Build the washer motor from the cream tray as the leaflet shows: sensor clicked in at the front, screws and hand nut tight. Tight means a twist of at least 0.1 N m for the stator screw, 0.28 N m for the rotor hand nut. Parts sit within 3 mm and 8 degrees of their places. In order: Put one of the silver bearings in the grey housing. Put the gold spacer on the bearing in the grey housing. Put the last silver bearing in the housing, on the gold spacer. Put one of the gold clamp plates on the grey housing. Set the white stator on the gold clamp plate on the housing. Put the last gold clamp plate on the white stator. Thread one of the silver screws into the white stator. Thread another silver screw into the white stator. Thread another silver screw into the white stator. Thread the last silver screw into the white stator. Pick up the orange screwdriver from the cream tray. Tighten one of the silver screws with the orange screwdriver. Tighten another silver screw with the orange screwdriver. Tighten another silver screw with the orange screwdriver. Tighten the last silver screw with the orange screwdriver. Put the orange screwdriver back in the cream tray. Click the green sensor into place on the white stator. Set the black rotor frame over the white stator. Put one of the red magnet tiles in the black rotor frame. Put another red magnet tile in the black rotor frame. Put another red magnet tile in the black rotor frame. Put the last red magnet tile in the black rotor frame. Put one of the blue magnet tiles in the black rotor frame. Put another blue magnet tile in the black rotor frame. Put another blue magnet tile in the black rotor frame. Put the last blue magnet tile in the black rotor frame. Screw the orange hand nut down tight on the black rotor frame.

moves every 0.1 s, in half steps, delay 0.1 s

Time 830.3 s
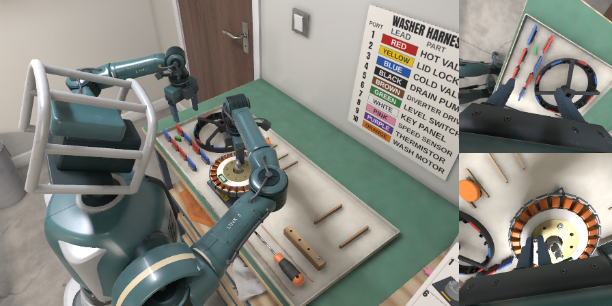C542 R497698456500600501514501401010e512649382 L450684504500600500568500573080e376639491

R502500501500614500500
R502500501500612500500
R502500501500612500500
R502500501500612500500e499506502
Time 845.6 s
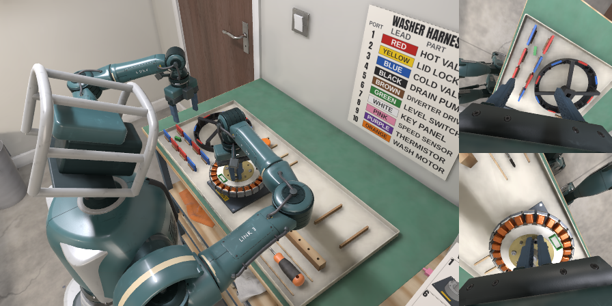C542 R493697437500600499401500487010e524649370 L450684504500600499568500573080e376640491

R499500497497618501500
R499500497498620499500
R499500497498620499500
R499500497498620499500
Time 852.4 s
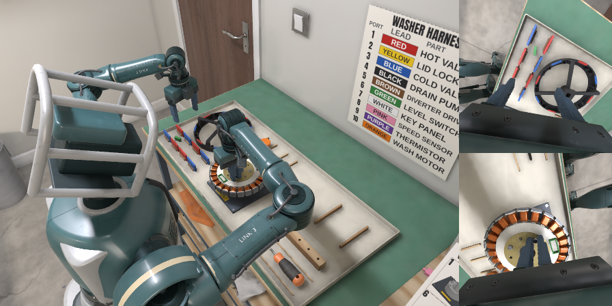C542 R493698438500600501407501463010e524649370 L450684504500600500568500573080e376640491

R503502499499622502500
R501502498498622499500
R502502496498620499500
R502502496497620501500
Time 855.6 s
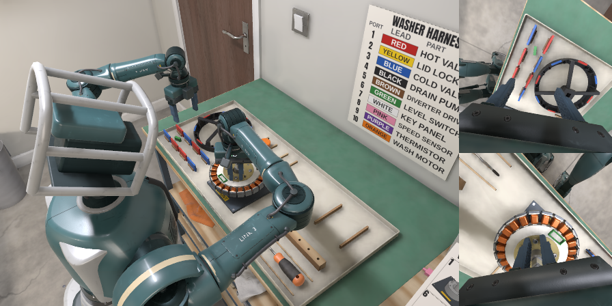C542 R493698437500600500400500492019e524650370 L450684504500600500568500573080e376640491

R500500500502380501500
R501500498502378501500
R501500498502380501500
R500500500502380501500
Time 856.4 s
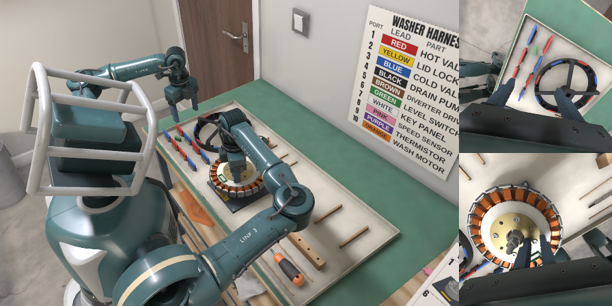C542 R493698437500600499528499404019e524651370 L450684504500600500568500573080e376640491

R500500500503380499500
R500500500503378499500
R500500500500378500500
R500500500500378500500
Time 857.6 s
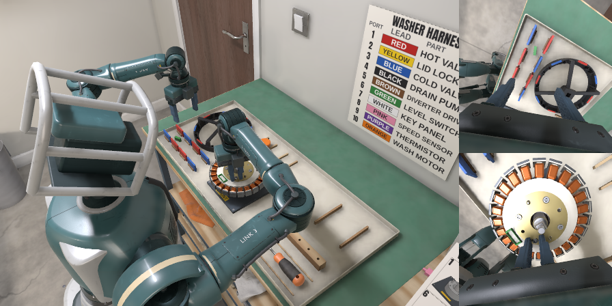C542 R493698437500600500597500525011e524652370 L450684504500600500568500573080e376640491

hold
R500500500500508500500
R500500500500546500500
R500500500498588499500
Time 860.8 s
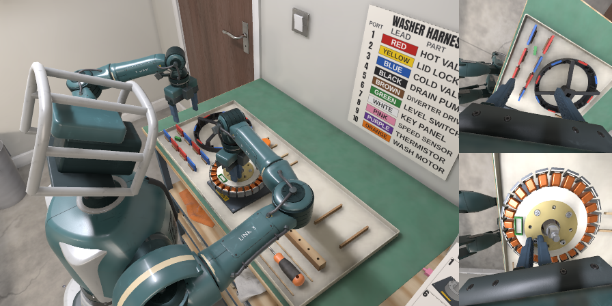C542 R493698437500600500570500572010e524648370 L450684504500600500568500573080e376640491

hold
R500502500500500500500
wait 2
R500502500500500500510
R500502500500500500508
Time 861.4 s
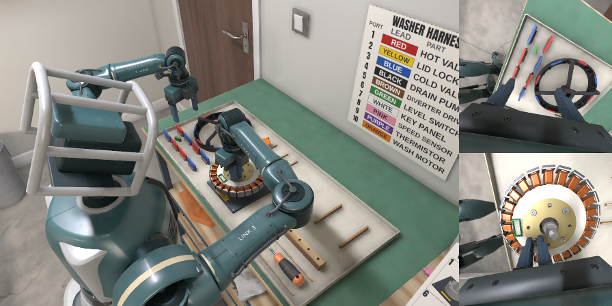C542 R493698437500600499573500568010e524648370 L450684504500600500568500573080e376640491

hold
hold
R502502501500490500500
R502502501500450500500
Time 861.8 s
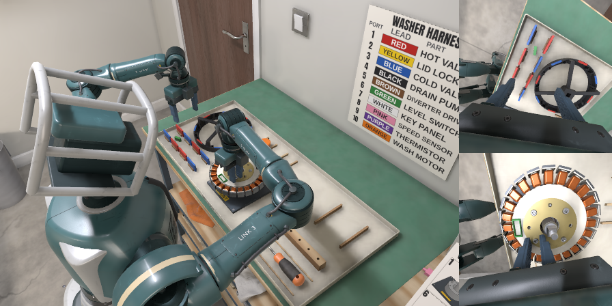C542 R493698437500600499573500568018e524648370 L450684504500600500568500573080e376640491

R502502501502406501500
R499502502502382501500
R497502501502378501500
R497500501502378501500
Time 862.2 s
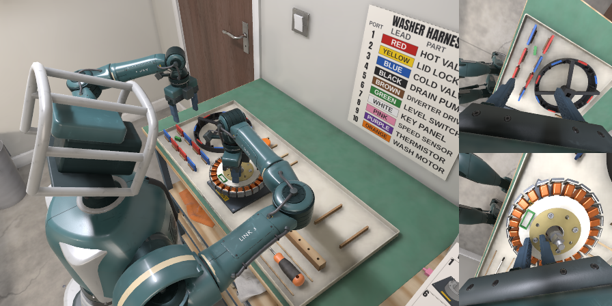C542 R494698437501600500514500599018e524649370 L450684504500600500568500573080e376640491

R497500501502378501500
R499500502503378499500
R500500500503378499500
R500500500503380499500
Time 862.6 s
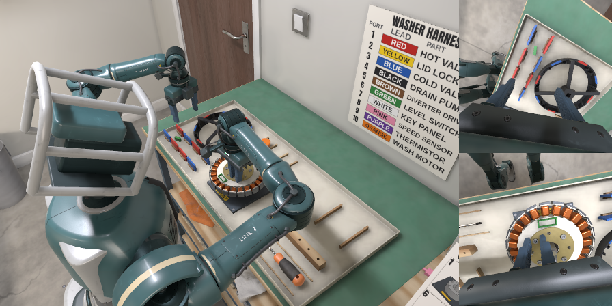C542 R493698437500600500431500573018e524650370 L450684504500600500568500573080e376640491

R500500500502380501500
R500500500500380500500
R502500501501380498500
R500500500503380499500
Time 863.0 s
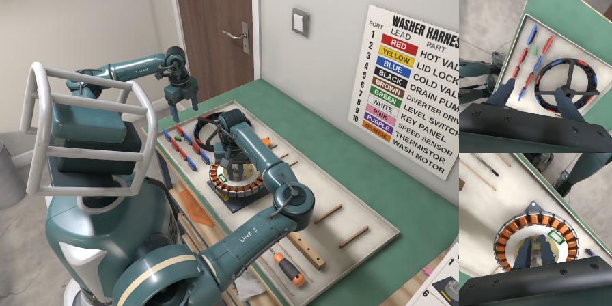C542 R493698437500600500400500493018e525650370 L450684504500600500568500573080e376640491

R500500500502378501500
R500500500502378501500
R500500500503378499500
R500500500503380499500
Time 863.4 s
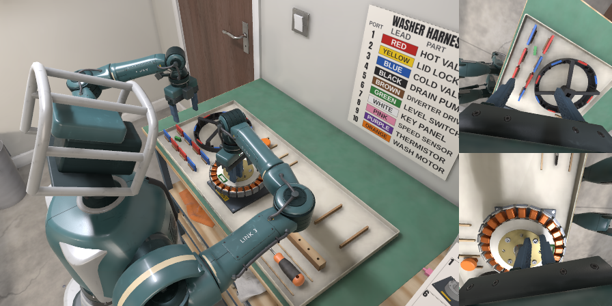C542 R493698437499600501442500418018e525651370 L450684504500600500568500573080e376640491

R500500500500378500500
R500500500500378500500
R500500500503378499500
R500500500503380499500
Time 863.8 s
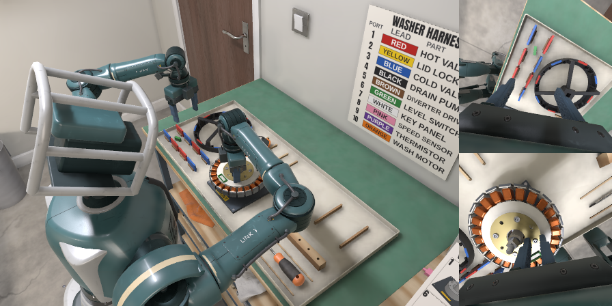C542 R493698437499600500528500404018e525651370 L450684504500600500568500573080e376640491

R500500500501380498500
R500500500501380498500
R500500500502378501500
R500500500502380501500
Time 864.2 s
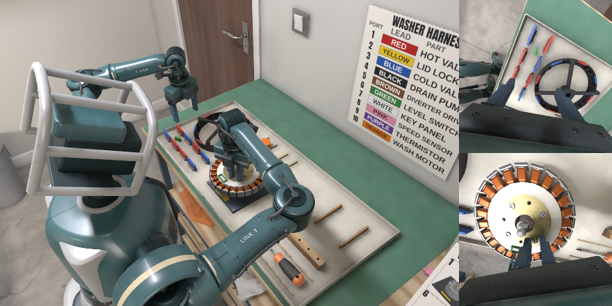C542 R493698437500600500592500461018e525652370 L450684504500600500568500573080e376640491

R500500500501388498500
R500500500501428498500
R500500500500472500500
hold
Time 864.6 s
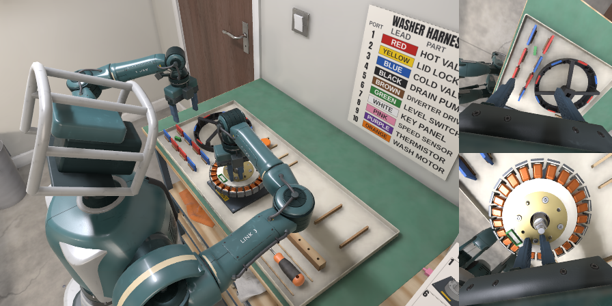C542 R493698437500600500597500524018e525652370 L450684504500600500568500573080e376640491

hold
R500500500500502500482
hold
hold
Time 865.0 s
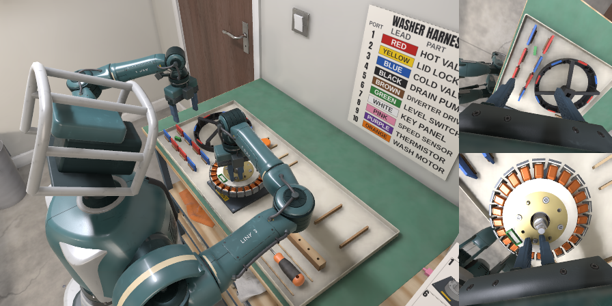C542 R493698437500600500597500524012e525652370 L450684504500600500568500573080e376640491

hold
R500500500500506500500
R500500500500546500500
R500500500500588500500
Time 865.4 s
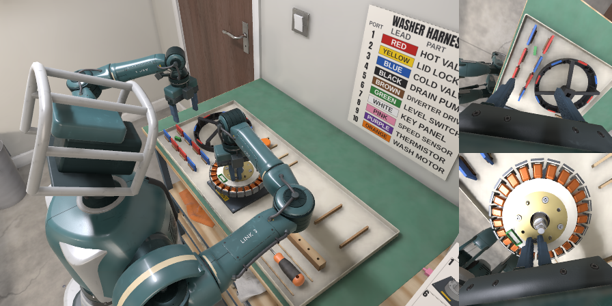C542 R493698437500600500598500519010e525652370 L450684504500600500568500573080e376640491

R500500500498608499500
R500500500497612501500
R500500500497612501500
R500500500500612500500
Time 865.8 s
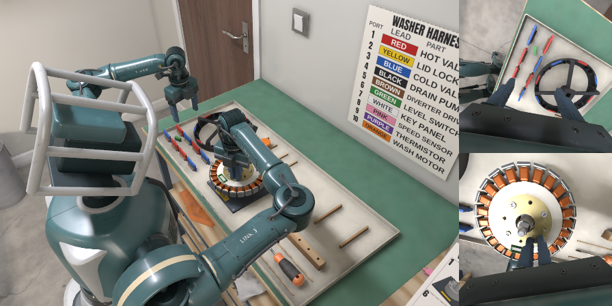C542 R493698437500600500583500444010e525651370 L450684504500600500568500573080e376640491

R500500500500612500500
R500500500498614499500
R500500500497614501500
R500500500497612501500
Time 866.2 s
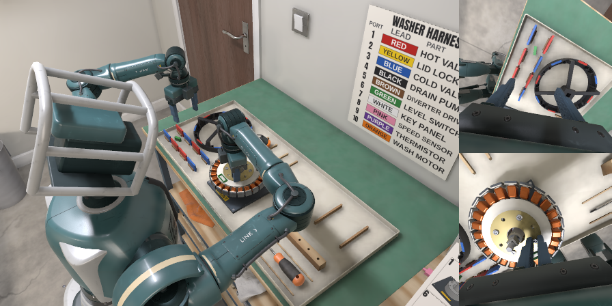C542 R493698437500600500515500401010e525651370 L450684504500600500568500573080e376640491

R500500500500612500500e499504502
R500500500498612499500
R500500500498614499500
R500500500500614500500
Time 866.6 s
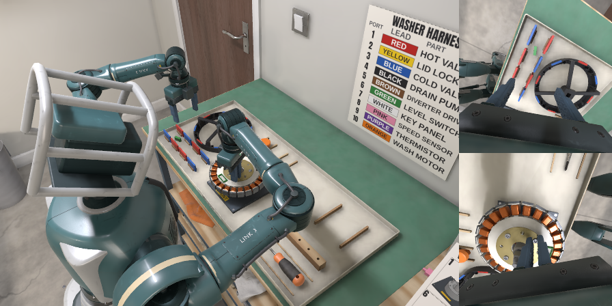C542 R493698437500600500438500422010e524651370 L450684504500600500568500573080e376640491

R500500500500612500500
R500500500499612502500
R500500500497612501500
R500500500497614501500
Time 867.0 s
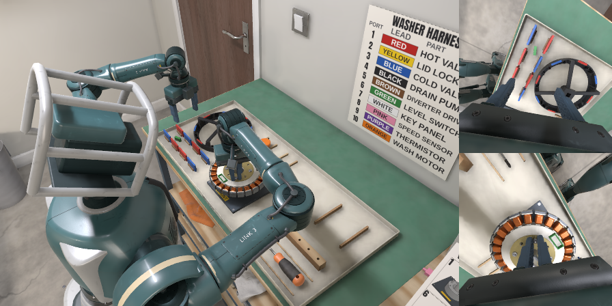C542 R493698437500600500400500493010e524650370 L450684504500600500568500573080e376640491

R500500500499614502500
R500500500500612500500
R500500500497614501500
R500500500497614501500e500504500
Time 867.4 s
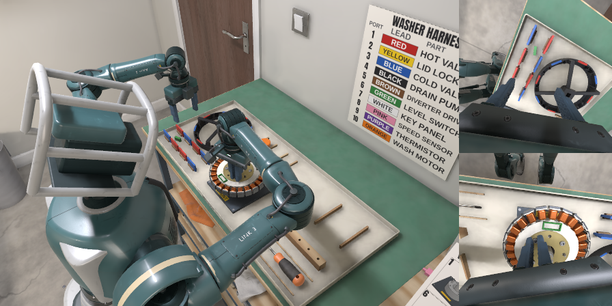C542 R493698437500600500427500568010e524649370 L450684504500600500568500573080e376640491

R498502499499614502500
R500502500500612500500
R500502500499612502500
R500502500499614502500
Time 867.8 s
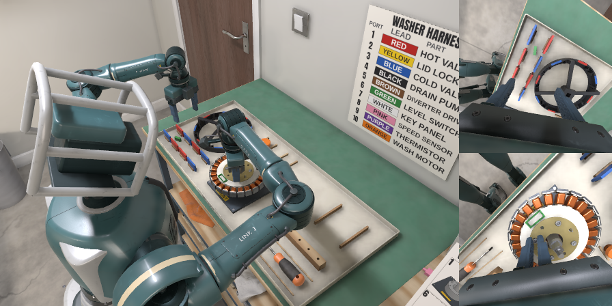C542 R493698437500600500501500600010e524649370 L450684504500600500568500573080e376640491

R500502500499614502500
R500502500499604502500
R500502500499568502500
hold
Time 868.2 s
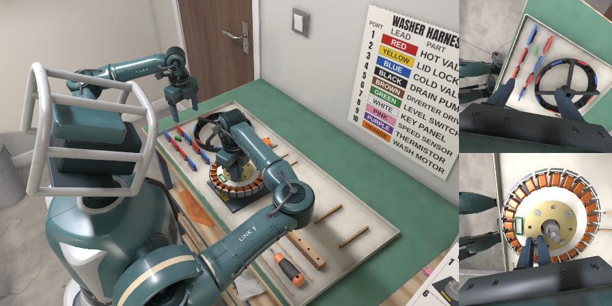C542 R493698437500600501570499571010e525648369 L450684504500600500568500573080e376640491

hold
hold
R500502500500500500511
hold
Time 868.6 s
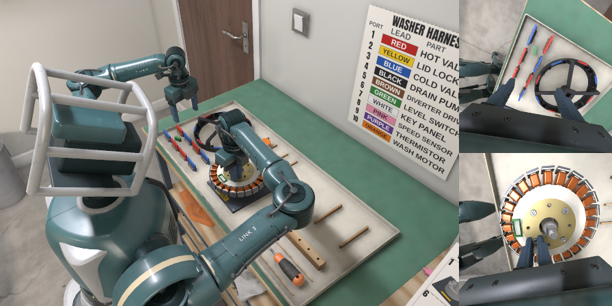C542 R493698437500600501574500568010e525648369 L450684504500600500568500573080e376640491

hold
hold
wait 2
R502484501
R503466499498494499500
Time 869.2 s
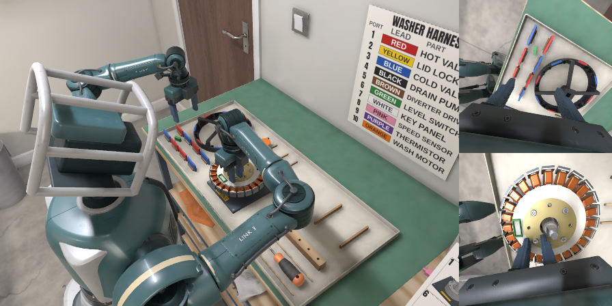C542 R493698437500600501574499568021e525648369 L450684504500600500568500573080e376640491

R506450485498478499500
R513448469498458499525
R526464448499434497500
R533486433500412496500
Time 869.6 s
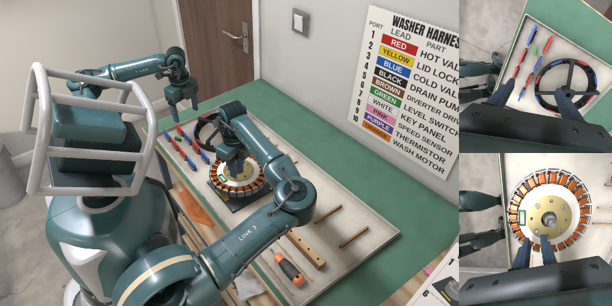C542 R495689434501600499562500578023e526644367 L450684504500600500568500573080e376640491

R536498426500402496500
R536500426498400495500
R538500427501398494500
R537500429502398494500
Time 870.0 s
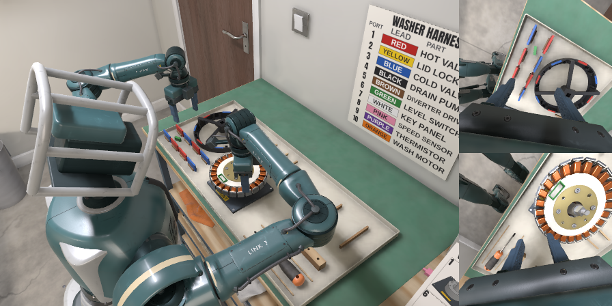C542 R502687419504600500499500600046e533644353 L450684504500600500568500573080e376640491

R535500428502398494500
R535498428502398494500
R535500428504398495500
R532500429505398498500
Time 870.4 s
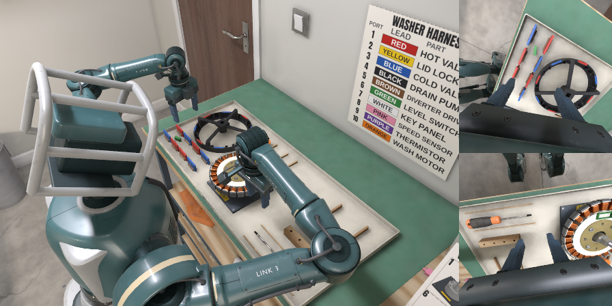C542 R509687404506600506431500572046e539648335 L450684504500600500568500573080e376640491

R532500429507398499500
R532500429507400499500
R532506429507402499500
R529516432506406501500
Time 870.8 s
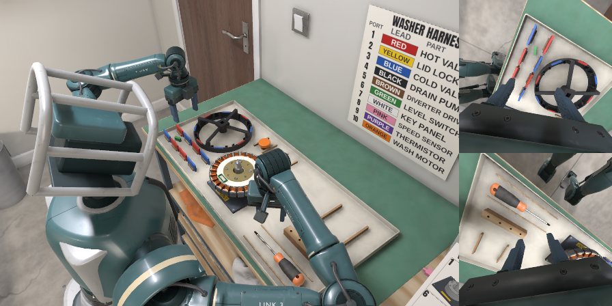C542 R517687388500599513400499506046e540653313 L450684504500600500568500573080e376640491

R523542445504422502500
R516564461504446502500
R509572478502468501500
R503566488500484500500
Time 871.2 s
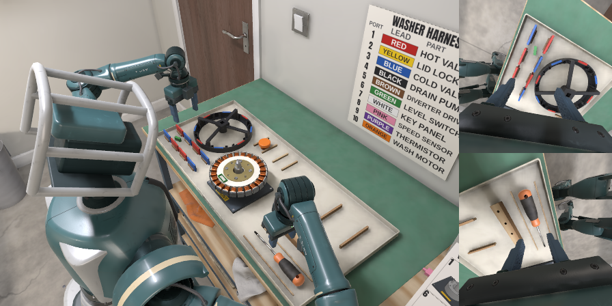C542 R521695376491599515412499452046e536660297 L450684504500600500568500573080e376640491

R500550496
R501532498
R500516500
hold
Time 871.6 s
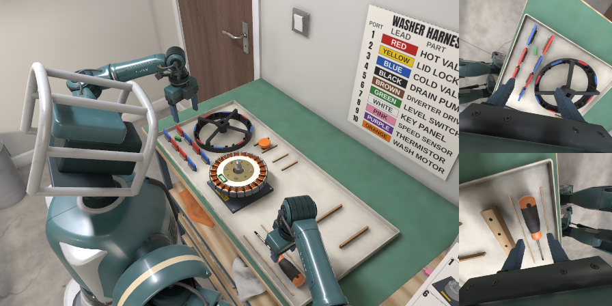C542 R522706375490599514416499446046e534664294 L450684504500600500568500573080e376640491

R500500500
hold
R500500500
R500510500
R499522497503500499500e495502491
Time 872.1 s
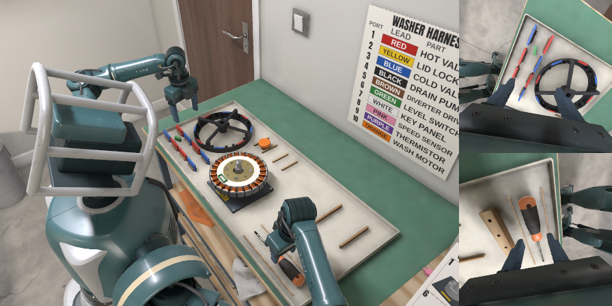C542 R522707375490599514416499446046e534665294 L450684504500600500568500573080e376640491

R499532497e495502487
R499532497
R500528500500502500500
R500520500
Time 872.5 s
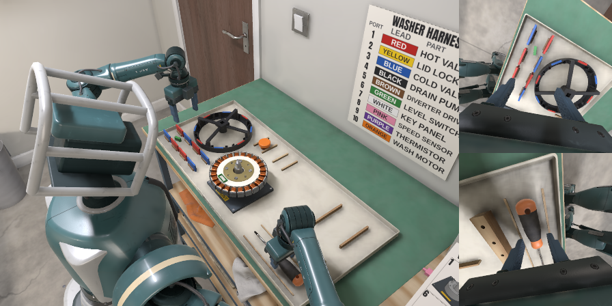C542 R522713374491598515416500446046e533665292 L450684504500600500568500573080e376640491

R500512500
hold
hold
R500500500500500500460
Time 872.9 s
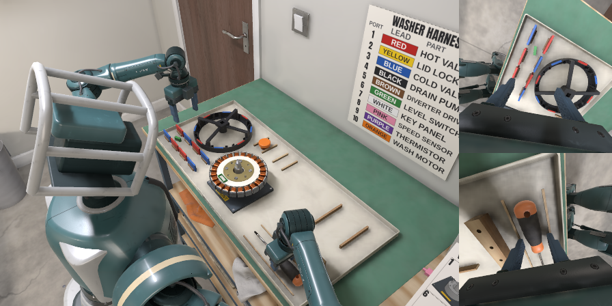C542 R522715374491598515416500446046e533667292 L450684504500600500568500573080e376640491

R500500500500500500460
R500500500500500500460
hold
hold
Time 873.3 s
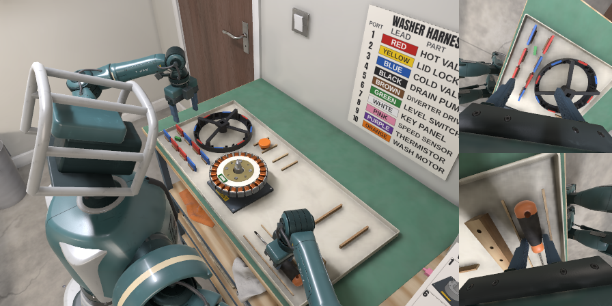C542 R522715374491598515416500446029e533667292 L450684504500600500568500573080e376640491

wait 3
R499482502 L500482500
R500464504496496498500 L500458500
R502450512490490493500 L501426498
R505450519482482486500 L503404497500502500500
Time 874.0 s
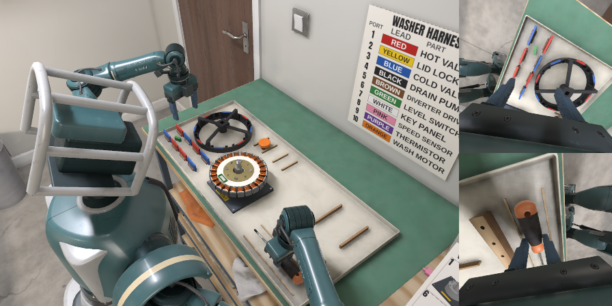C542 R522712375491599514416500446029e534665293 L450680504500600500568500573080e377639491

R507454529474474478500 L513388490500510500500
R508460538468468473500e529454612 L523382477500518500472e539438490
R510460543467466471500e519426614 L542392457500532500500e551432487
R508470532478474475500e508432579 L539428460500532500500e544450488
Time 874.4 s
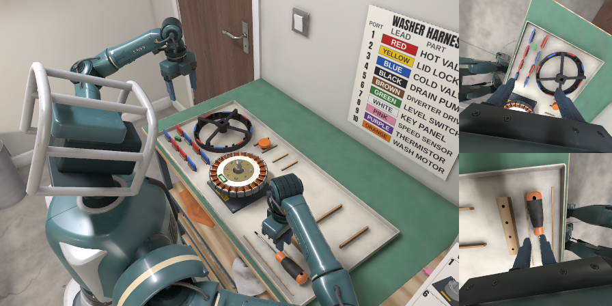C542 R523702380504600496427500432015e540659311 L452657502500600500573500568079e383629490

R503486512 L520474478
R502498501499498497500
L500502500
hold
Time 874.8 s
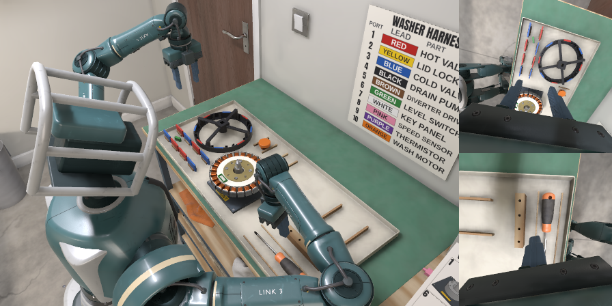C542 R524698384516598487435501424000e540650321 L457648496500600500582500557052e389623488

R499502497501502503540 L497508501
R499506493504506506540e500496480 L492524508
R497512486511510511540 L487548516
R496518479515516515535 L479574524
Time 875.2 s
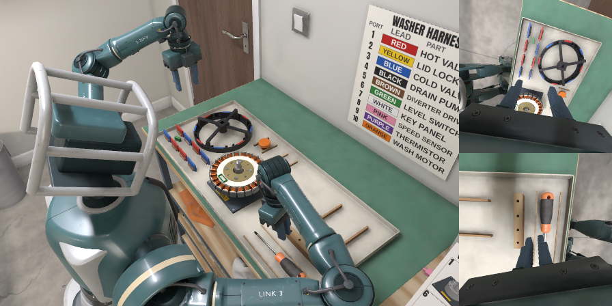C542 R524699384513599489433500426016e540650320 L456651497500600500582500558052e387624488

R496524474520520519500 L476584525
R496524472523522523500 L476580525
R496522472522520520500 L481564520
R499520478519518517500 L487544514
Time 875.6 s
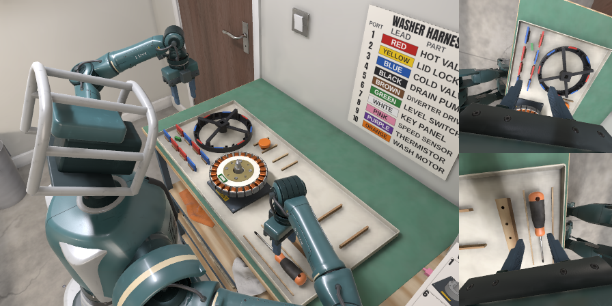C542 R523704378498600503423500436047e539655305 L452668502500600500582500558052e381633491

R498516484514514513500 L494526508
R498510488511508509500 L497512503
R499504493507504505500
hold
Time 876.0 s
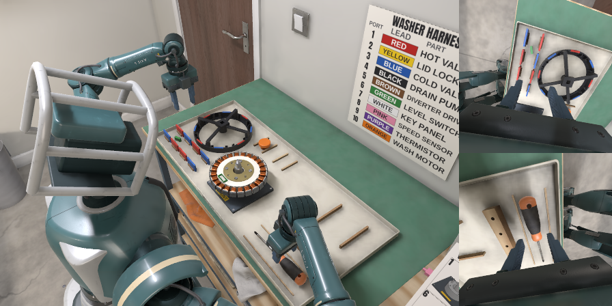C542 R523706375490599514418500443047e535658294 L450673504500600500582500557052e378637491

hold
R499512502500502500500
R499526502
R499534502
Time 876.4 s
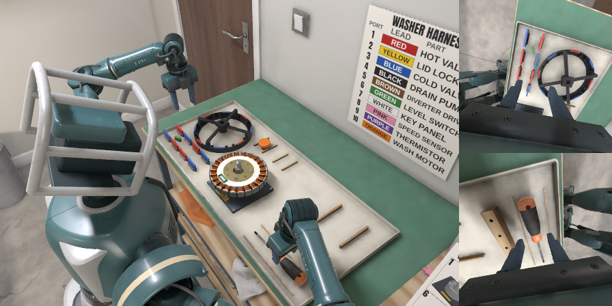C542 R523708375490598514417500444047e534658292 L450673504500600500582500557052e378637491

R499534502501500498500
R500528500
R500520500
R500510500
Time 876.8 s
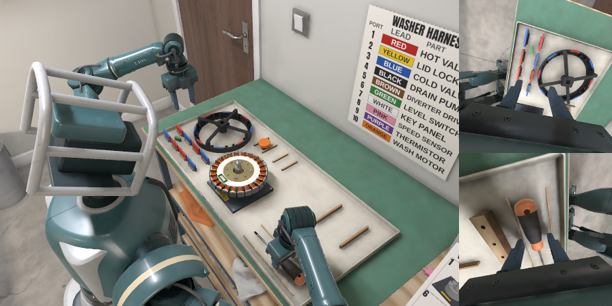C542 R523715375491599514417500444047e534661292 L450673504500600500582500557052e378637491

R500504500
hold
R500500500500500500460
R500500500500500500460
R500500500500500500460
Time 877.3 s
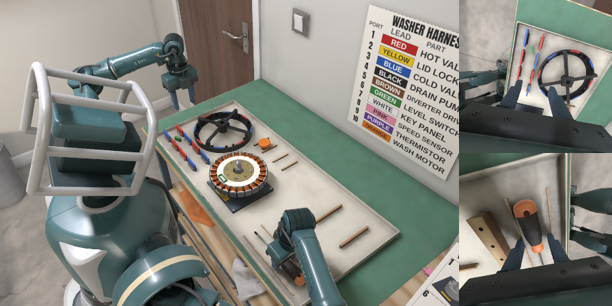C542 R522716375491599515417500444045e534662292 L450673504500600500582500557052e378637491

R500500500500500500464
hold
hold
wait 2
R500482500
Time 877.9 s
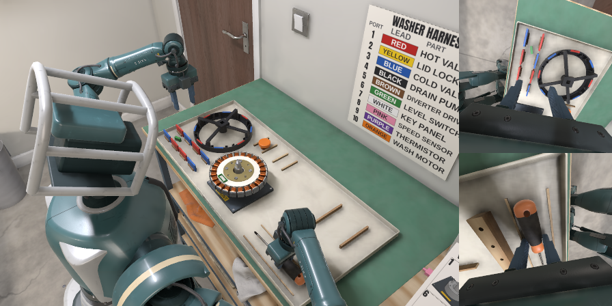C542 R523716375491599515417501444029e534662292 L450673504500600500582500557052e378637491

R501464503498498499500 L500496500
R502452512490490493500e516470533 L500480500
R504450521481482488500e525468565 L503458499e508480497
R506452531474476478500e528466592 L507430494500504500500e518462494
